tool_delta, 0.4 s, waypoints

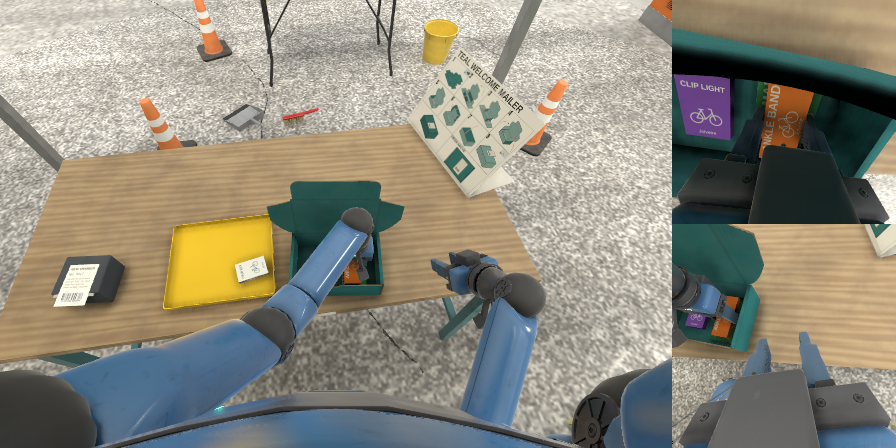R 252 687 335, -23 74 63, 94 0 34, 38. L 47 851 409, 0 100 3, 100 0 1, 47. Base. Head 0 57. Camera 1680, 0 84 54, 100 0 0

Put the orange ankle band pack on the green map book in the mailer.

L500500501500500500513 B500500500
